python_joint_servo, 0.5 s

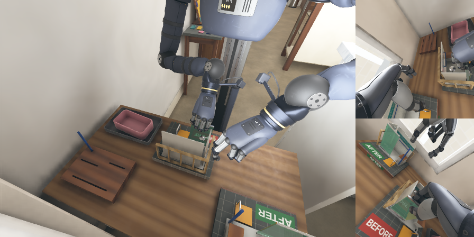R joints 12 11 -62 114 -16 -86 46, 378 30 996, 5 -7 -100, 97 25 3, 0, tips 15 37 124, 21 52 125, 4 51 125, -12 50 122, -28 50 109. L joints 89 52 -115 111 64 -31 25, 498 150 1089, -1 0 -100, -68 73 0, 75, tips 15 -2 124, 24 -92 125, 7 -91 126, -10 -41 66, -21 -39 59. Torso joints 924. Base. Camera 784 135 1487, -60 -33 -73, -47 88 -1
right.servo_j([0.205, 0.192, -1.075, 1.985, -0.276, -1.502, 0.803])
right.gripper.move(0.000)
right.move_thumb(0.015, 0.037, 0.124)
right.move_index(0.021, 0.052, 0.125)
right.move_middle(0.004, 0.051, 0.125)
right.move_ring(-0.012, 0.050, 0.122)
right.move_little(-0.028, 0.050, 0.109)
left.servo_j([1.556, 0.913, -2.007, 1.942, 1.110, -0.549, 0.441])
left.gripper.move(0.075)
left.move_thumb(0.015, -0.002, 0.124)
left.move_index(0.024, -0.092, 0.125)
left.move_middle(0.007, -0.091, 0.126)
left.move_ring(-0.010, -0.041, 0.066)
left.move_little(-0.021, -0.039, 0.059)
torso.move(0.924)
base.move(0.000, 0.000, 0.000)

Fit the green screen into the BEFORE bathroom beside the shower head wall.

right.servo_j([0.203, 0.176, -1.084, 1.961, -0.289, -1.492, 0.810])
right.move_thumb(0.015, 0.050, 0.119)
right.move_index(0.020, 0.046, 0.122)
right.move_middle(0.004, 0.046, 0.122)
right.move_ring(-0.012, 0.049, 0.121)
left.servo_j([1.556, 0.912, -2.007, 1.942, 1.109, -0.549, 0.442])
left.move_middle(0.007, -0.092, 0.126)
left.move_little(-0.021, -0.040, 0.059)
